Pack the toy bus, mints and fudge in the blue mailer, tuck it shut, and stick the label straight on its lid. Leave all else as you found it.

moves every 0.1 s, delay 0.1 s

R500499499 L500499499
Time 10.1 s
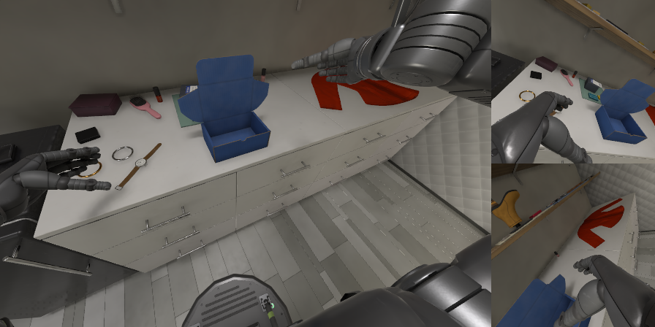C551 R541535353435544562573512568096t515488623i521606624m504606625r487607622l472604602e624528277 L427573303569548554563497422096t515512623i521394624m504394625r487393622l472396602e402620222 E482541

R500496499 L500496499e498496498
R500490498e500485494 L500490499e495488494
R500481497501500500500e499471490 L500482498501500500500e494479490
R500474497e499463487 L500475498e494472489
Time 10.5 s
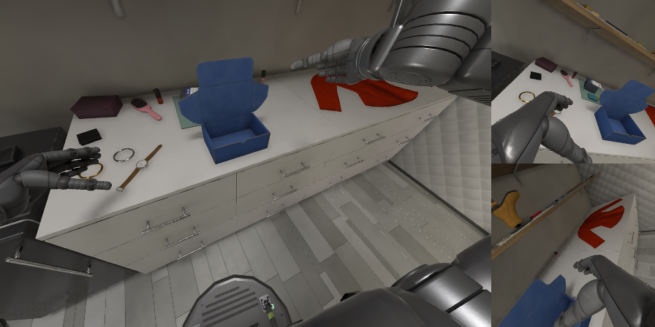C550 R541535354435544562573513568096t515488623i521606624m504606625r487607622l472604602e623528277 L427573304569548554563497422096t515512623i521394624m504394625r487393622l472396602e401620223 E482541

R500469497e498459488 L499470498e493467491
R500469499e497459489 L499469499e493466493
R499473500e497462491 L500474500e497470493
R499477501e498466493 L500478500e499473492
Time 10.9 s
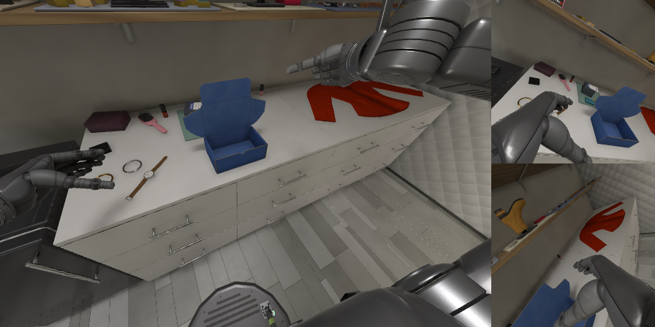C547 R539534360435543562572512568096t515488623i521606624m504606625r487607622l472604602e620521278 L425572310569547555563498422096t515512623i521394624m504394625r487393622l472396602e396617225 E482541

R499479500e498469494 L499479500e500475492
R500478500e498469494 L499478500e500474493
R500478500e498469495 L499478500e500474494
R499478501e498469496 L499478500e499474493
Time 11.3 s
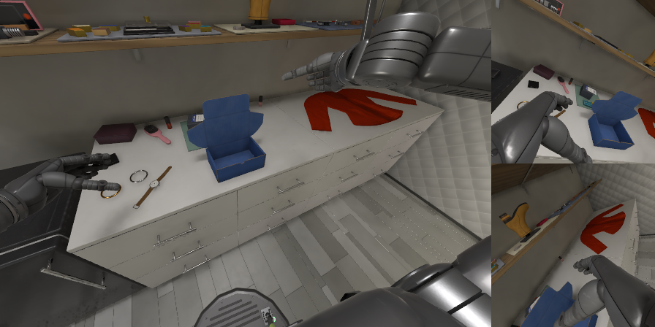C546 R537536364434543562572512568096t515488623i521606624m504606625r487607622l472604602e618521281 L423574314569547555563498422096t515512623i521394624m504394625r487393622l472396602e395619227 E482541

R499479501e497470497 L499479501e499474493
R499480501e497471497 L500480501e498474493
R499482501e498473498 L500482501e499475492
R499489501499500500500e498479499 L499489500499500500500e500481490
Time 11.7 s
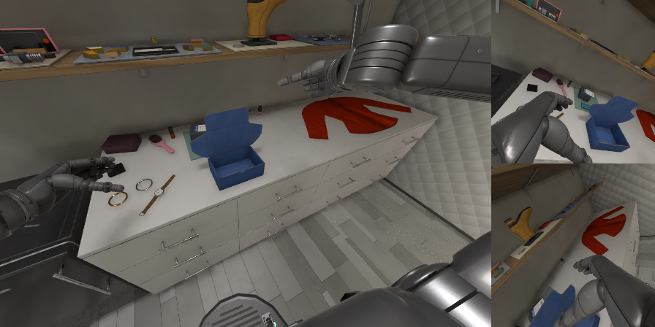C544 R536538368435543562572512568096t515488623i521606624m504606625r487607622l472604602e616518283 L422576318569547555563498422096t515512623i521394624m504394625r487393622l472396602e393617227 E482541

Le500490493
R500499501
hold
hold
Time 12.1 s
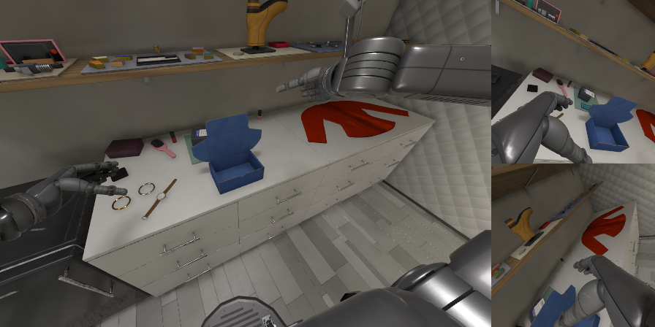C543 R536540370434544562572513568096t515488623i521606624m504606625r487607622l472604602e616518284 L422578319569548554563497422096t515512623i521394624m504394625r487393622l472396602e393617226 E482541

hold
L500499500
Ri499500500m500496500
Ri497500500m500476497r500484501l500495502
Ri496500500m501449480r500456492l502471507
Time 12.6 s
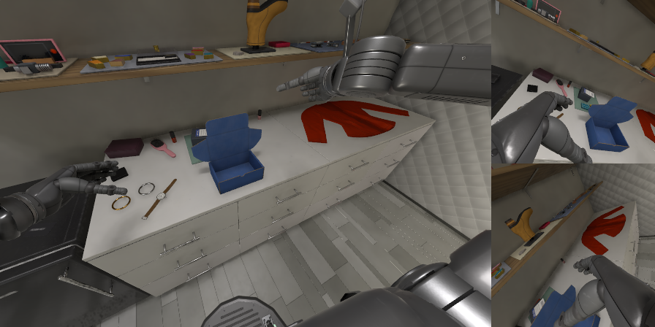C543 R536540370434544562572513568096t515488623i520606624m504600625r487604622l472603603e616518284 L422578319569548554563497422096t515512623i521394624m504394625r487393622l472396602e392617226 E482541

Ri495500500m502444456r502437465l506442492
Rm502464456r503451448l507440464
Rm501486472r503476456l505465455
Rm501497491r501496478l501492466
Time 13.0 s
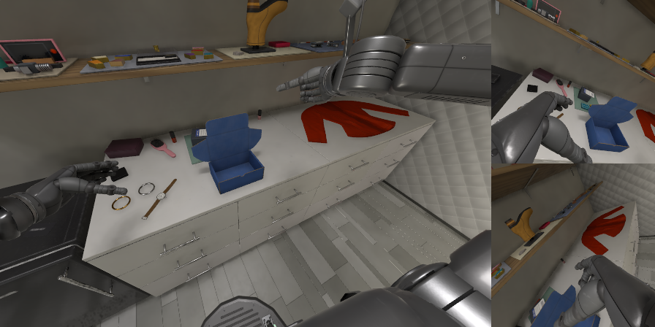C543 R536540370434544562572513568072t515488623i515605624m506545580r490540575l479538575e616518284 L422578319569548554563497422096t515512623i521394624m504394625r487393622l472396602e392617226 E482541

Rm500499495l500501488
Rm500500496r500501496l501500494
R500500500
R504501502500501499500r500500498l500500498
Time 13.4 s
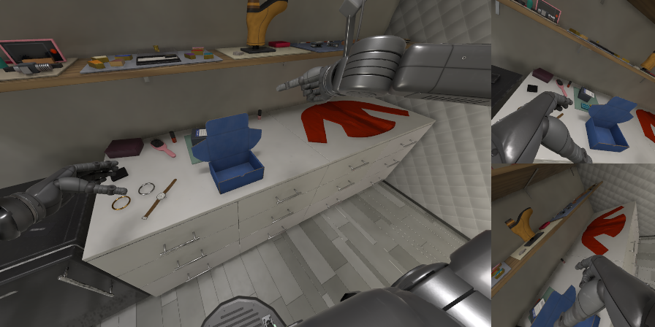C543 R536540370434544562572512568072t515488623i515605624m506544575r490540567l479539561e616518284 L422578319569548554563497422096t515512623i521394624m504394625r487393622l472396602e392617226 E482541

R512504506499502497500r500500499l500500499
R522508511498503496500e505504495
R531513515498504494500e507506493
R540517517497506493500e509508492
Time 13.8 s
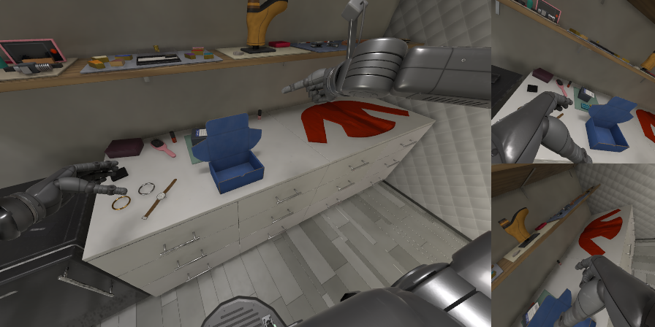C543 R543543373439548563575510565072t515488623i515605624m506544575r490540566l479539560e617519282 L422578319569548554563497422096t515512623i521394624m504394625r487393622l472396602e392617226 E482541

R548522519495507491500e510511492
R555528519494507490500e511513491
R561535518492506489500e512516491
R565542515491506488500e512518491
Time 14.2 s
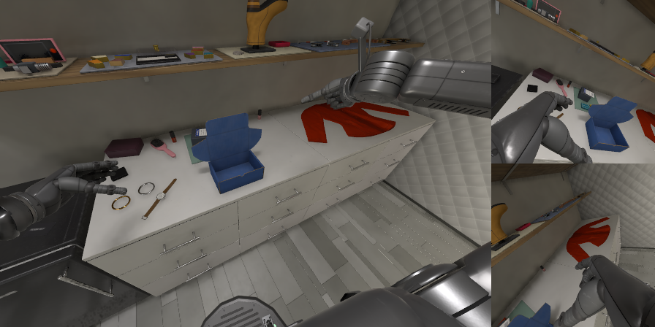C544 R565554380451560563581505558072t515488623i515605624m506544575r490540566l479539560e622525279 L422578319569548554563497422096t515512623i521394624m504394625r487393622l472396602e392617226 E482541

R566548511489506487500e511519493
R566554506488505487500e510520493
R565558501486504487500e510522494
R560561496485502487500e509522495
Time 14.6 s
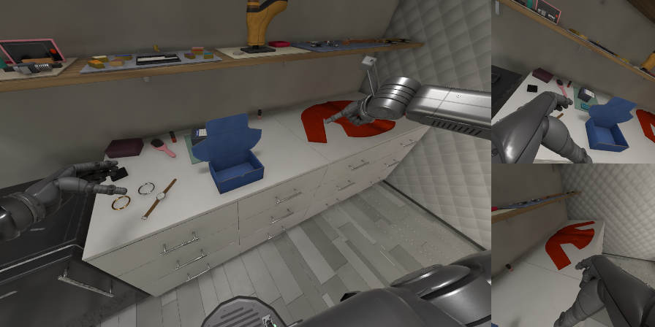C544 R591576383466576555585500553072t515488623i515605624m506544575r490540566l479539560e626533275 L422578319569548554563497422096t515512623i521394624m504394625r487393622l472396602e392617226 E482541

R556564492484500487500e508523496
R549563488484499488500e506522498
R543562485484498488500e505522499
R537557483484497489500e504521500
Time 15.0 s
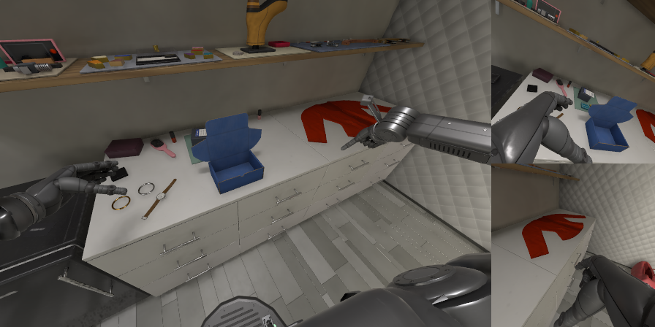C544 R612601378479591536584498554072t515488623i515605624m506544575r490540566l479539560e628542274 L422578319569548554563497422096t515512623i521394624m504394625r487393622l472396602e392617226 E482541

R531552483485496490500e503520501
R524545484487496492500e502516501
R519538485489496493500e501513502
R514530487491496495500e501510500
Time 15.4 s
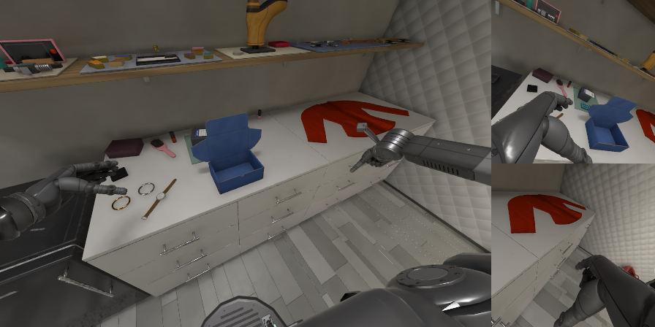C543 R623621371488598518581499559072t515488623i515605624m506544575r490540566l479539560e629548275 L422578319569548554563497422096t515512623i521394624m504394625r487393622l472396602e392617226 E482541

R509520491494497496500
R505512495496498497500
R502505497
hold
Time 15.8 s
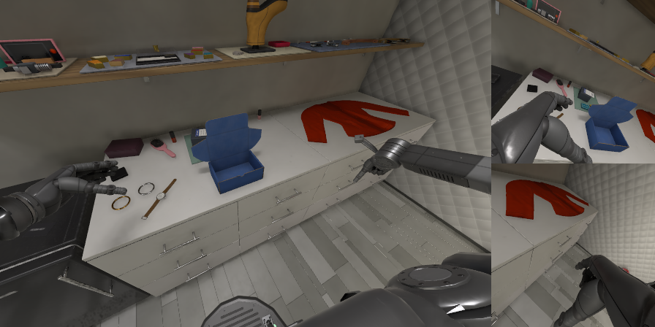C544 R626627368491599511579500562072t515488623i515605624m506544575r490540566l479539560e629550275 L422578319569548554563497422096t515512623i521394624m504394625r487393622l472396602e392617226 E482541

hold
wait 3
R498497500
hold
hold
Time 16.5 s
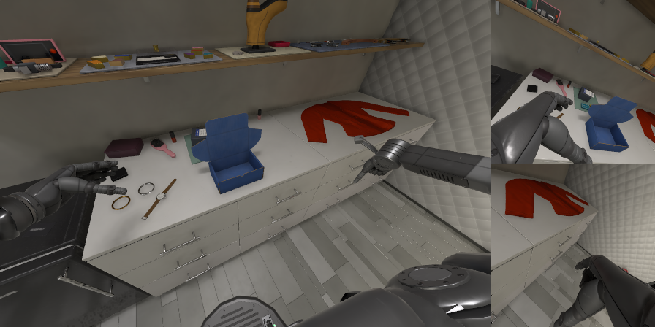C544 R626627367492599511579500562072t515488623i515605624m506544575r490540566l479539560e629550275 L422578319569548554563497422096t515512623i521394624m504394625r487393622l472396602e392617226 E482541

hold
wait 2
B499497504
B498492511
B496485520
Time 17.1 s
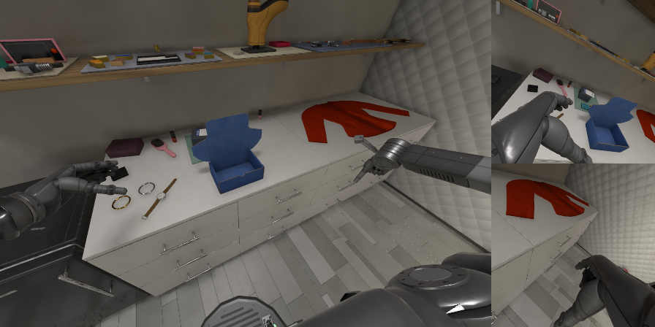C543 R627626368492599511579500562072t515488623i515605624m506544575r490540566l479539560e630550275 L422578319569548554563497422096t515512623i521394624m504394625r487393622l472396602e393617227 E482541

B495479528
B493474535
B492468542
B491463549
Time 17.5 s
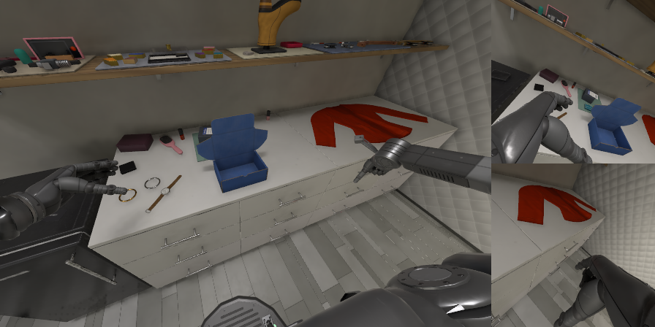C543 R626626367492599511579500562072t515488623i515605624m506544575r490540566l479539560e630550275 L422578319569548554563497422096t515512623i521394624m504394625r487393622l472396602e393617227 E482541

B491459555
B490454561
B489449567
B488446571
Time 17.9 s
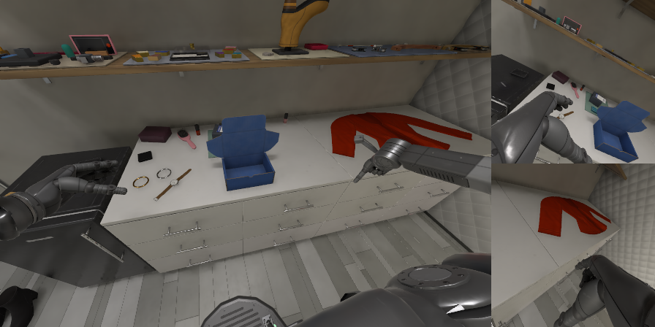C543 R626626368492599511579500562072t515488623i515605624m506544575r490540566l479539560e630550275 L422578319569548554563497422096t515512623i521394624m504394625r487393622l472396602e393617227 E482541

B488443576
B488441579
B487438582
R499500502 B487436584
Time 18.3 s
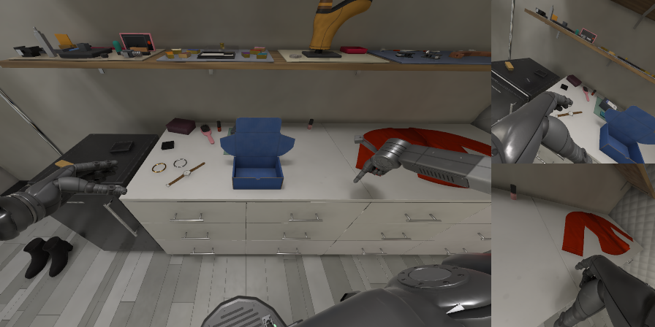C543 R626626368492599511579500562072t515488623i515605624m506544575r490540566l479539560e630550276 L422578319569548554563497422096t515512623i521394624m504394625r487393622l472396602e392617227 E482541

B487435585
B487434588
B487433588
B487434587
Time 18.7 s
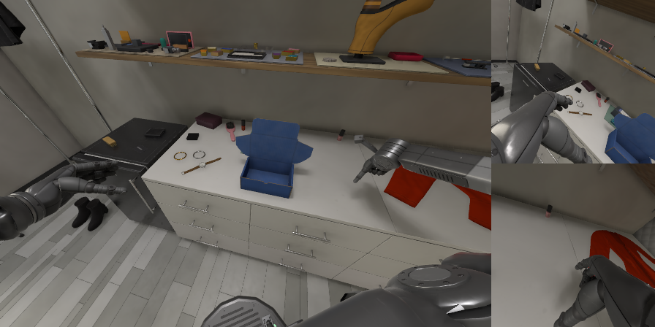C543 R626627368491599511579500562072t515488623i515605624m506544575r490540566l479539560e629550276 L422578319569548554563497422096t515512623i521394624m504394625r487393622l472396602e392617227 E482541

B487435586
B487437584
B488439580
B488442577
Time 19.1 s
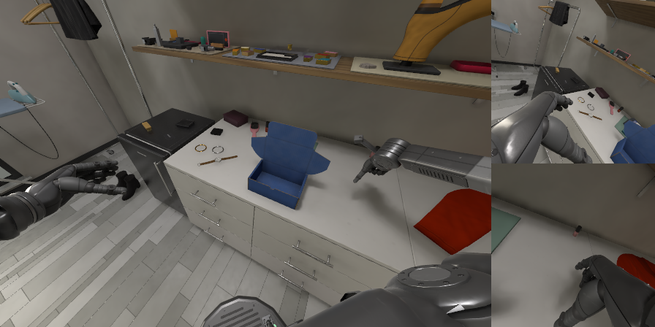C543 R626627368491599511579500562072t515488623i515605624m506544575r490540566l479539560e629550276 L422577319569548554563497422096t515512623i521394624m504394625r487393622l472396602e392617227 E482541

B488445573
B489448569
B490452563
B490457557
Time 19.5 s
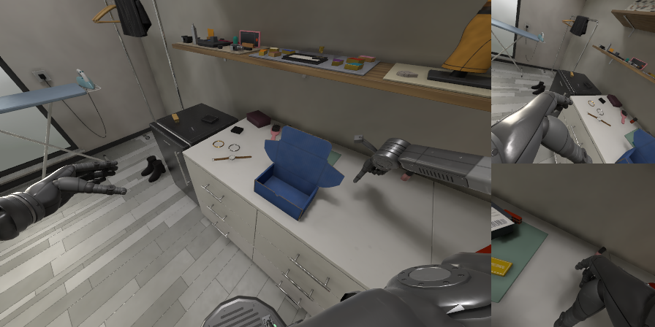C543 R626627368491599511579500562072t515488623i515605624m506544575r490540566l479539560e627550273 L421577319569548554563497423096t515512623i521394624m504394625r487393622l472396602e389617229 E482541

B491461552
B492467545
B493473537
B494478530
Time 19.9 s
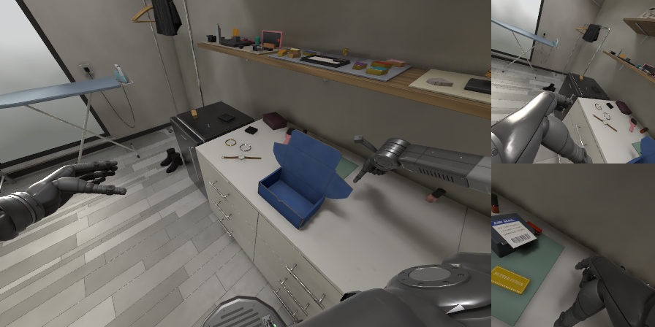C544 R626627367491599511579500562072t515488623i515605624m506544575r490540566l479539560e629550275 L421578319569548554563497423096t515512623i521394624m504394625r487393622l472396602e391617226 E481541

B496483523
B497489515
B498495507
hold
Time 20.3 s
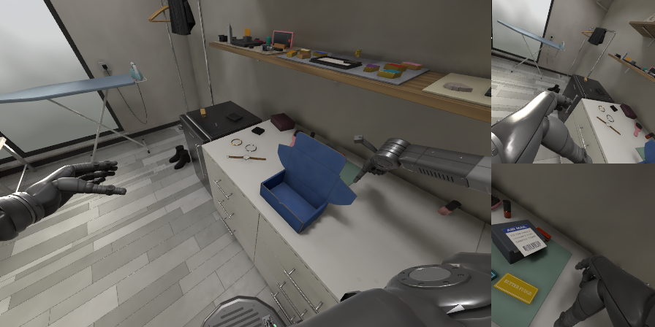C544 R626627367491599511579500562072t515488623i515605624m506544575r490540566l479539560e629550275 L421578319569548554563497423096t515512623i521394624m504394625r487393622l472396602e391617226 E481541

hold
hold
hold
hold
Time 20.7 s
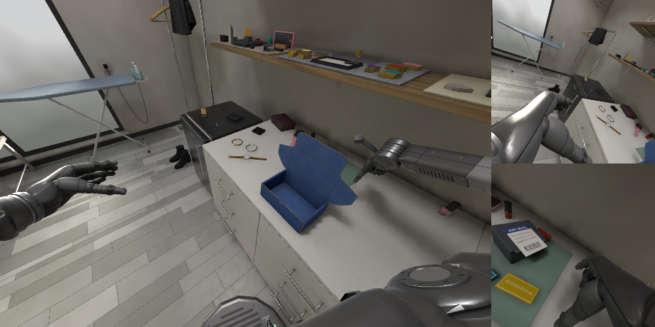C543 R626626368492599511579500562072t515488623i515605624m506544575r490540566l479539560e630550275 L422578319569548554563497422096t515512623i521394624m504394625r487393622l472396602e392617226 E482541

hold
hold
hold
E499500
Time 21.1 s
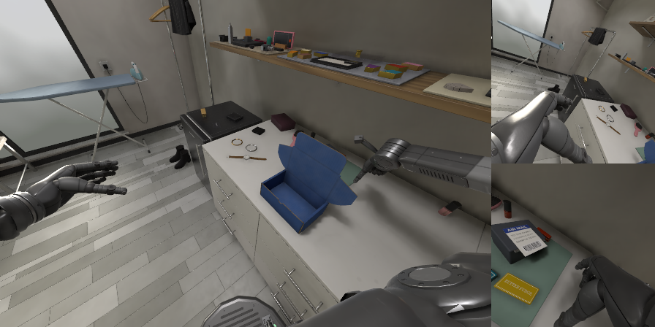C544 R626627368491599511579500562072t515488623i515605624m506544575r490540566l479539560e629550275 L422578319569548554563497422096t515512623i521394624m504394625r487393622l472396602e392617226 E482541

L499500500 E484501
E456502
E425503
E407504
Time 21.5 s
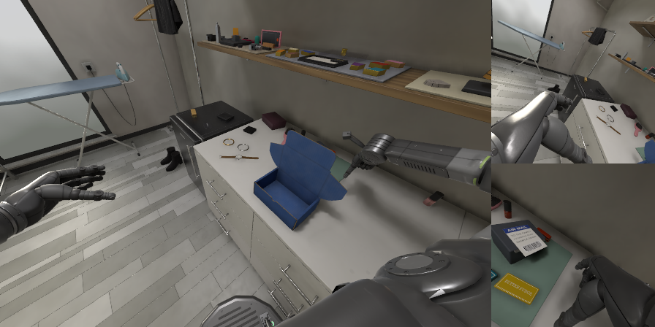C544 R606627384490599510569500572072t515488623i515605624m506544575r490540566l479539560e622550293 L410578307561548563573497432096t515512623i521394624m504394625r487393622l472396602e393617212 E474542

E409504
E433503
hold
hold
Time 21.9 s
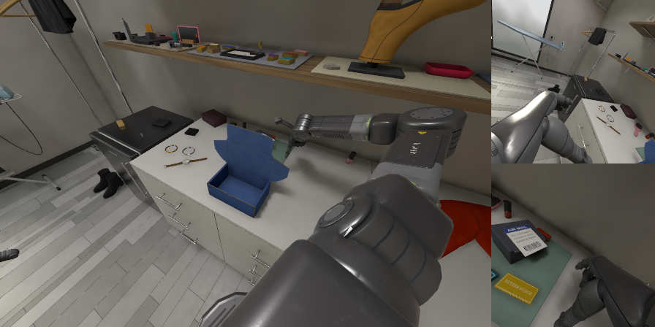C544 R552626409488599506543500590072t515488623i515605624m506544575r490540566l479539560e596550327 L390577275538548579591497458096t515512623i521394624m504394625r487393622l472396602e404617179 E455542

hold
hold
hold
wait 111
R491505503t500503501i500492502
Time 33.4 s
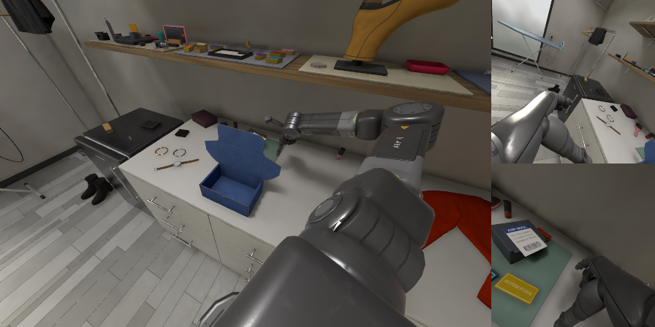C544 R549626410487599506542500591072t515488623i515605624m506544575r490540566l479539560e594550329 L389577273537548580592497460096t515512623i521394624m504394625r487393622l472396602e405617177 E454543

R482511508499499501500t500508502i500486502
R469518513498498502500t500511501i500484501
R461521516498498502500t500512501i500488500
R454522513500499500500t500510500i500490500
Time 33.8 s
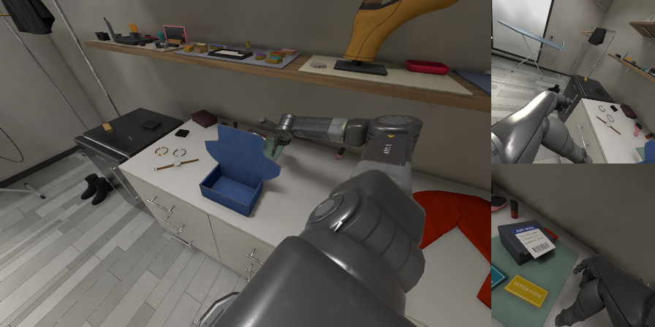C544 R539633414485599503540503592053t515499625i515589625m506544575r490540566l479539560e589564333 L389577273537548580592497460096t515512623i521394624m504394625r487393622l472396602e405617177 E454543

R454520508t500510500i500495500
R462515504502500498500t500510500i500496500
R474512502502501498500t500508500i500491499m500500499r500500499l500500499
R486507500t500499500i500499500r499500500l500500499
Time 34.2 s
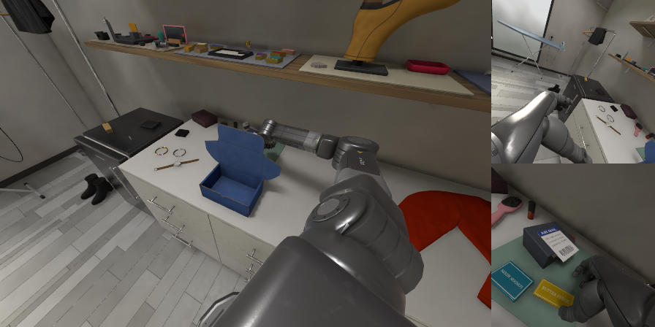C544 R525639417487599505540501592038t515510625i515581625m506544575r490540566l479539560e578579337 L389577273537548580592497460096t515512623i521394624m504394625r487393622l472396602e405617177 E454543

Rt500501500l500501500
Rl500500501
hold
Rr501500500
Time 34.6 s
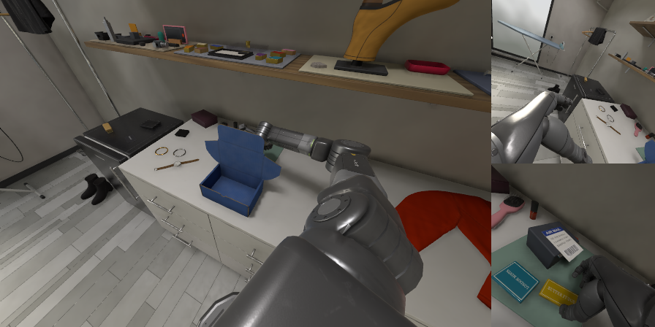C544 R523640417488599505541500591038t515510625i515582625m506544574r489540566l478539560e577581338 L389577273537548580592497460096t515512623i521394624m504394625r487393622l472396602e405617177 E454543

hold
R500501499
R499509499t500504500i500495500r500500499l500500499
R499519500t500501500i500499500r499500500
R499525500500499500500t500504500i500496500
R500524500t500499500i500502500
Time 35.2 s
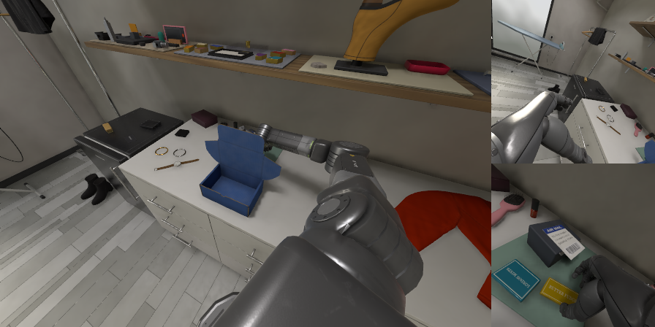C544 R523645417488599505540500591034t515513625i515580626m506544574r490540566l478539559e575583338 L389577273537548580592497460096t515512623i521394624m504394625r487393622l472396602e405617177 E454543

R499520499l501500500
R499515499
R499508499
hold
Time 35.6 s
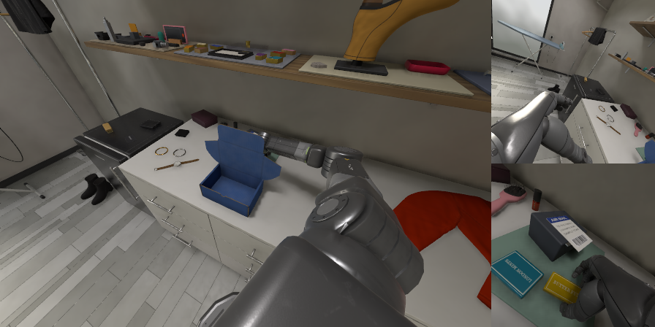C544 R523653417487599505540500592035t515512625i515581626m506544574r490540566l479539559e574587337 L389577273537548580592497460096t515512623i521394624m504394625r487393622l472396602e405617177 E454543

R500499499
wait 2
R500499500t500505500i500495500
R500500500
Ri500495500
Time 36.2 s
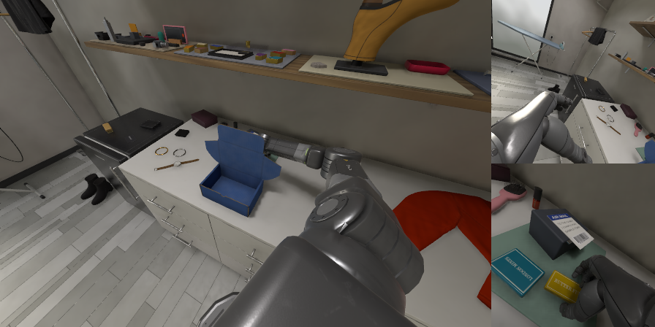C544 R523654417487599505540500592033t515514625i515579626m506544574r490540566l479539559e574587337 L389577273537548580592497460096t515512623i521394624m504394625r487393622l472396602e405617177 E454543

R499500499t500504500i500495500
Rt500504500i500495500
Rt500504500i500495500
Rt500501500i500498500
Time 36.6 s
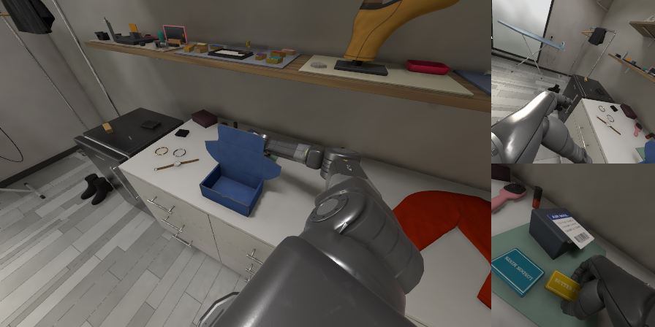C544 R523654417487599505540500592025t515519625i515573626m506544574r490540566l479539559e574587337 L389577273537548580592497460096t515512623i521394624m504394625r487393622l472396602e405617177 E454543

Rt500505499i500495499r500500499
Rt500510498i501490498m500500497r500500497l500500498
Rt500514497i501487497
Rm500500497r500500497l501500497
R500497499t501513497i501486497m500500497r500500497
R501490499m500500497l501501498
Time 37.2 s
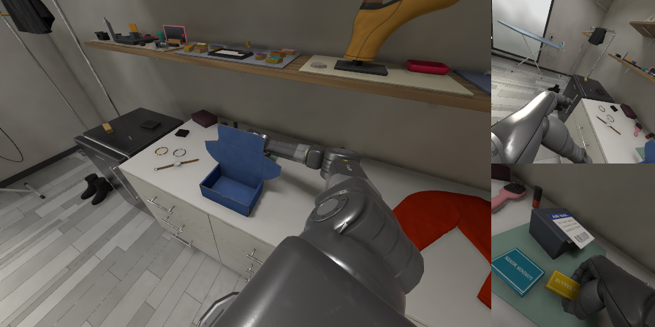C544 R523654417487599505540500592022t515521624i515572625m506544570r490540563l479539556e574587337 L389577273537548580592497460096t515512623i521394624m504394625r487393622l472396602e405617177 E454543

R502483498499500500500m500500497r500500497l501500498
R505474495497498500500m500500497l500500498
R508469492495497499500m500500497r500501497l500500498
R515460488492496498500
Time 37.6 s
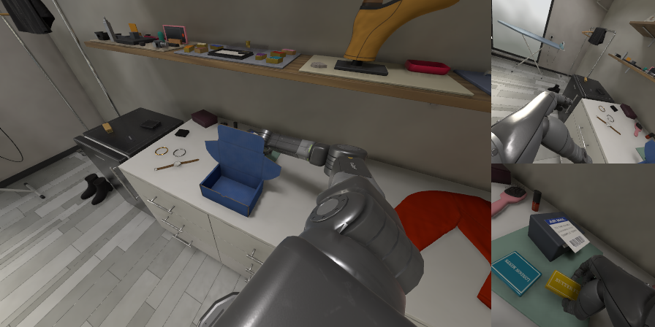C544 R525646415488599502538503592021t515521624i515571625m506544566r490540560l479540554e578582337 L389577273537548580592497460096t515512623i521394624m504394625r487393622l472396602e405617177 E454543

R519453483490495498500m500500497r500501497l500501498
R522449478488494498500
R523450474487494499500
R523452471486494499500m500501499r500501499l500501499
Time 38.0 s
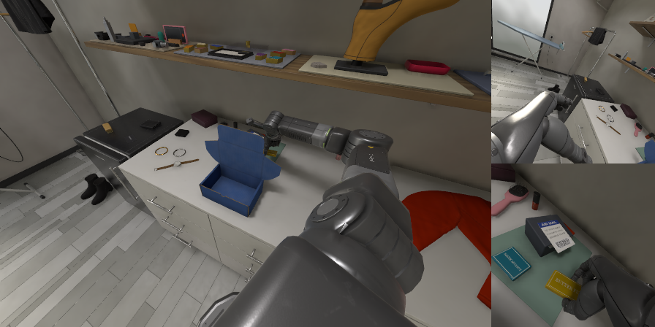C544 R533628407490599487532516594021t515521624i515571625m506544563r490541557l478540552e586567335 L389577273537548580592497460096t515512623i521394624m504394625r487393622l472396602e405617177 E454543

R522452468487495499500
R519454464488495499500
R516456460490496499500r500502499e518456481
R511459456492498500500e518459477
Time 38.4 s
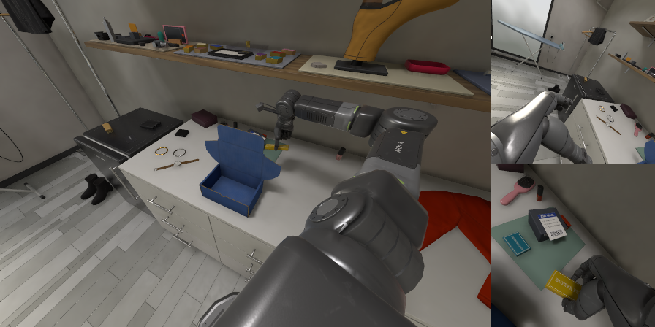C544 R541610393493595471526530592022t515521624i515571625m506545563r490542556l478541551e594549328 L389577273537548580592497460096t515512623i521394624m504394625r487393622l472396602e405617177 E454543

R506464452493500501500e517461474
R499468448
R493474445498502501500
R485480444500504502500
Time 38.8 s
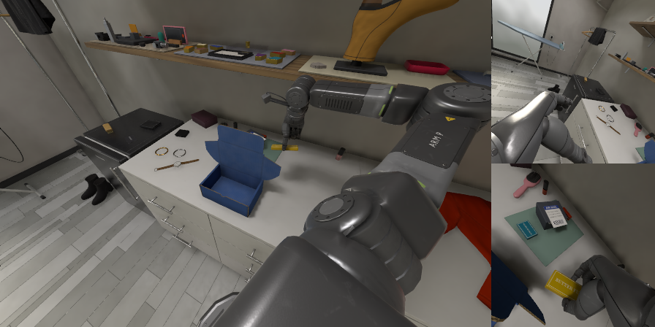C544 R541598374492594466526535590022t515521624i515571625m506545563r490543556l478541551e600535318 L389578273537548580592497460096t515512623i521394624m504394625r487393622l472396602e405617177 E454543

R478486445501505501500
R469495448502505500500
R462505455503504500500
R455517466505502500500
